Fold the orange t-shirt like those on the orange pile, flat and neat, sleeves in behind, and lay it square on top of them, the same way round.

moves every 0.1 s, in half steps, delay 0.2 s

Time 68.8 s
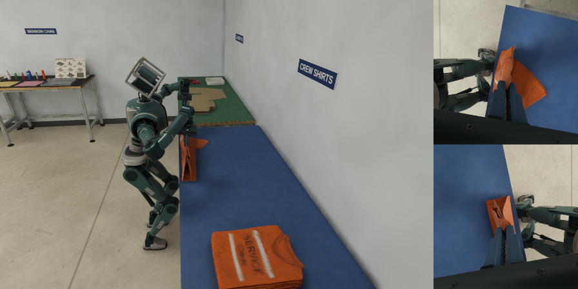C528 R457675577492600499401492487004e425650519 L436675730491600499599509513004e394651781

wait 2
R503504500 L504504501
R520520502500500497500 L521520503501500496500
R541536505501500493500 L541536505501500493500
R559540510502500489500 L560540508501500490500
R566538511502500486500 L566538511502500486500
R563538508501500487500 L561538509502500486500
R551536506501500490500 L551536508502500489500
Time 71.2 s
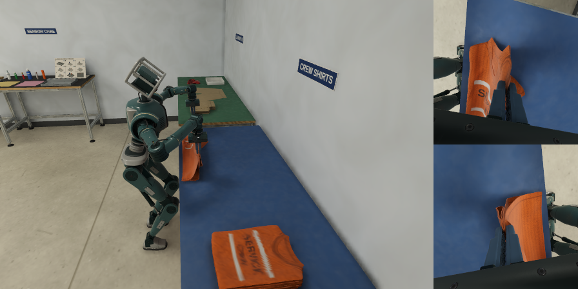C528 R475688579504600500401504487004e430654521 L454688732503600500599497513004e399655781

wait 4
R514518502 L514518502
R529538504 L529538504
R536550505 L536550505
R534550504 L536548505
R534550504 L534550507
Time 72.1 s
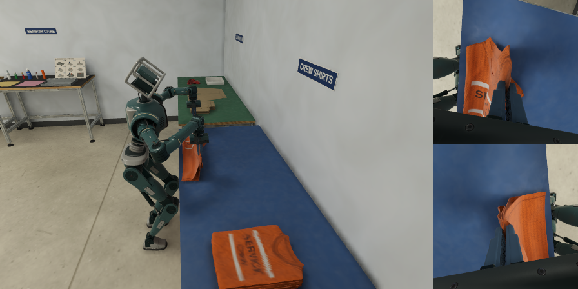C528 R478692580503600500401503487004e431655522 L457692733503600500599497513004e400656780

R536554505 L536554505
R537554506 L537554506
R537554504 L537554506
R536548505500500500500 L536548505500500500500
R536540505500500503500e525506517 L536540505500500503500
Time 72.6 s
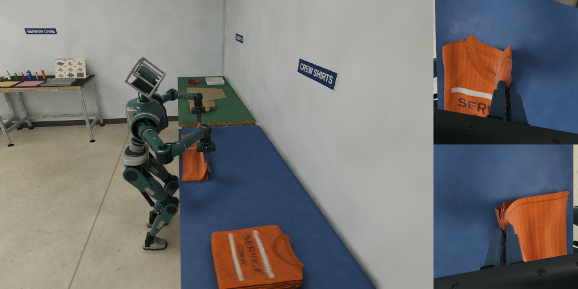C528 R488706581503600500401503487004e436659525 L467706734503600500599497513004e405661778

R534528504499500507500 L534528507499500507500e535506485
R534518504498500511500 L533518505498500511500e540504482
R533514505498500514500 L533514505499500513500e541502481
R533516505498500514500 L533518505498500514500
R534524504498500517500 L536522505498500517500
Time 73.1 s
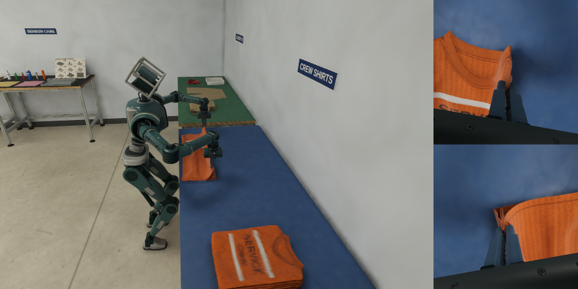C528 R497716582498600500401498487004e444661531 L477715736497600499599503513004e413664775

R534532504496500523500 L534532507498500523500
R534536504494500524500 L536536505497500524500
R533536505497500524500 L533536505497500524500
R526532504497500521500 L526530504497500521500
R520528502497500519500 L519526503498500520500
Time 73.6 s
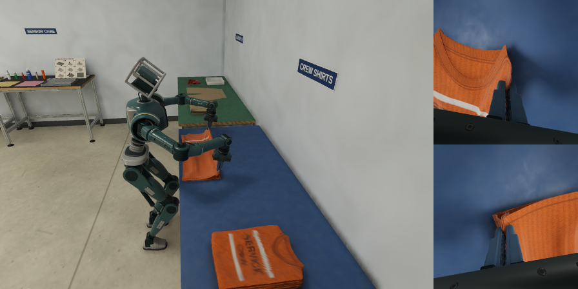C528 R506722583479598497403479487004e456665543 L486723737479598497597521513004e427667766

R517524502495500517500 L517526502498500517500
R517524502497500519500 L517526502498500517500
R517524502497498519500 L516524503500500518500
R516520501497500516500 L513520504498500517500
R510512501498500509500 L509510502499500510500
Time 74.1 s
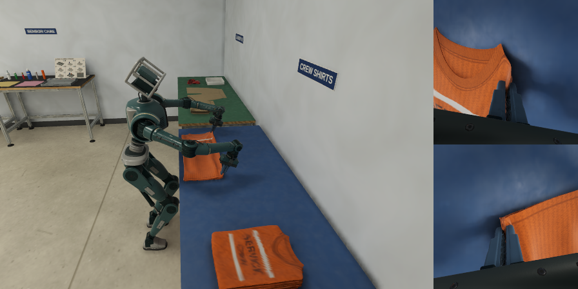C528 R512730584460592495409460488004e465669559 L492730737461592494591539512004e439671754

hold
L500500500
L500500500
hold
L500500500499500501500
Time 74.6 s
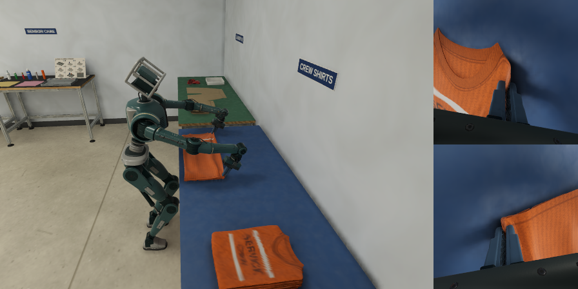C528 R514733585453588494413453488004e469670568 L494733738454589494588546512004e445672746

hold
hold
R504500501499500501500 L504500501
R510500501500500503500 L510500501500500503500
R513500501500500503500 L511500502
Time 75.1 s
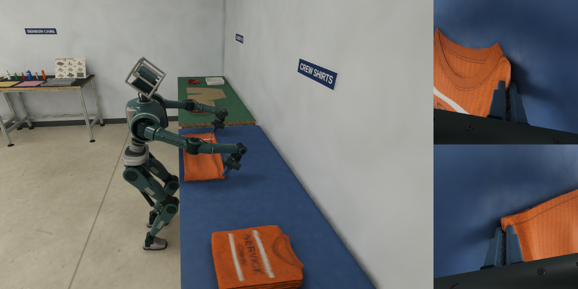C528 R514733585454588494412453488004e469670568 L494733738454588493588547512004e445672746

R513500501500500503500 L511500502502502504500
R511500502499500504500 L511500502
R509500502 L511500502500500503500
R504500501
hold
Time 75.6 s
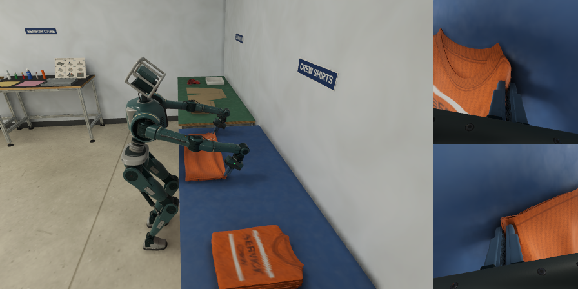C528 R517733585451587494414451489004e471670579 L496733738451587494586549511004e449671739

L500500500
hold
hold
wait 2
R503492500501500493500 L500490500500500494500
R500482500502500486500 L500480500502500486500
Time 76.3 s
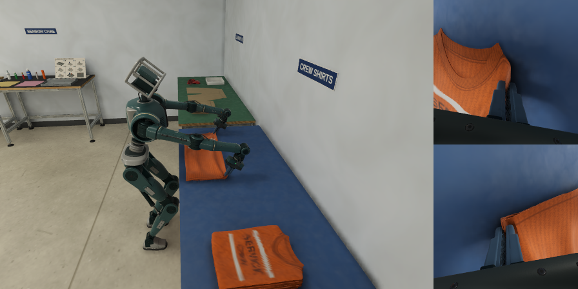C528 R518733585451587494414450489004e472670582 L497733738451587494586550512004e451671736

R497472497503500481500 L497472500503500481500
R497466500503500476500 L496468499502500477500
R497462500504500471500 L497462500503500473500
R493456499506500473500 L493456499503500473500
R489452498504500474500 L489452498503500473500
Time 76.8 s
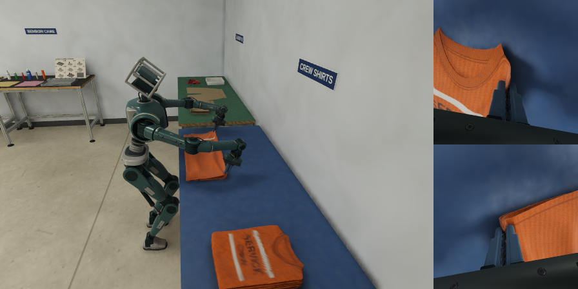C528 R518727585465594495407465488004e468667564 L497727738465594496593535512004e443669750

R489452498504500474500 L486452498503498476500
R487450499504500474500 L486452498503500476500
R484456497505500480500 L486458498503500479500
R486464498503500484500 L486464498502500483500
R486468498502500486500 L487468499502500486500
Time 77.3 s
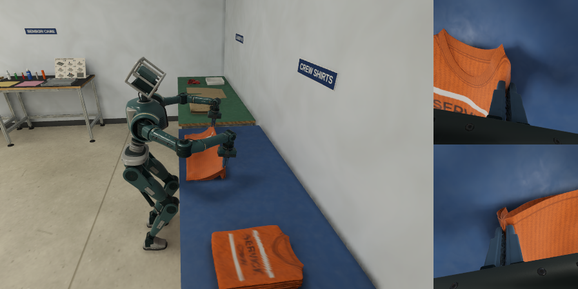C528 R515715585487599498402487487004e459662545 L494715738487599498598513513004e430664764

R486470498502500489500 L487468499501500487500
R490478499502500491500 L490478499500500492500
L496490499
hold
hold
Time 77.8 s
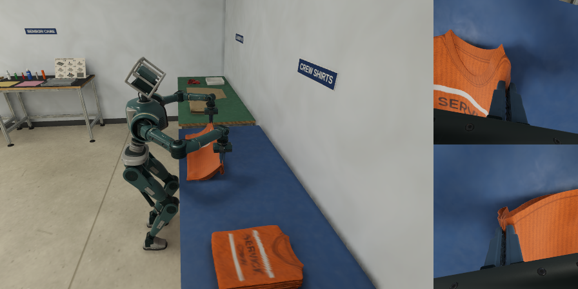C528 R511707584500600500401500487004e452659538 L490707737500600500599500513004e423661770

R499500499
L500500500501500499500
hold
hold
hold
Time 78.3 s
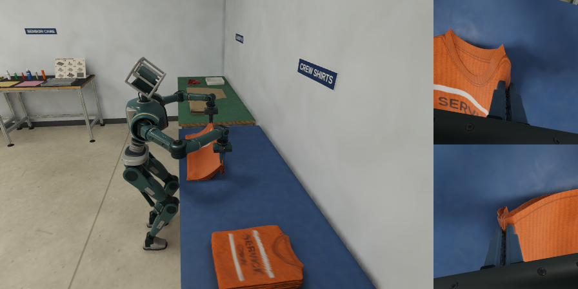C528 R511707584500600500401500486004e452659538 L491707737500600500599500513004e423661770

hold
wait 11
L497500500
R496500499 L494500500 B502500500
R489500498 L490500499 B505500500
R483500498 L484500497 B509500500
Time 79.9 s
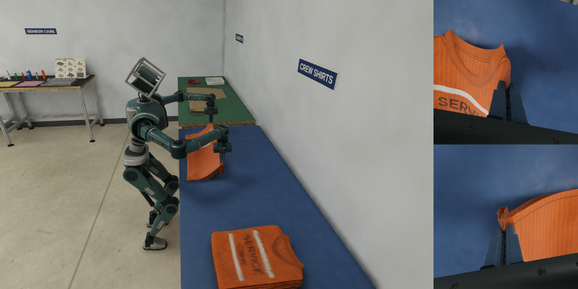C528 R511707584500600500401500486004e452659538 L490707737500600500599500513004e423661770

R479500497 L479500497 B511500500
R476500497 L476500497 B513500500
R473500494 L473500497 B514500500
R471500496 L471500496 B515500500
R474500496 L473500497 B514500500
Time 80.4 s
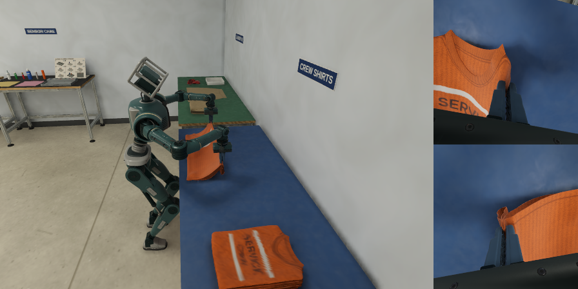C528 R511707584500600500401500487004e454659535 L490707737500600500599500513004e424661773

R476500497 L474500496 B513500501
R477500496 L479500497 B512500501
R481498497 L483500498 B510500500
R489498498 L487500499 B507500500
R493498499 L491498498
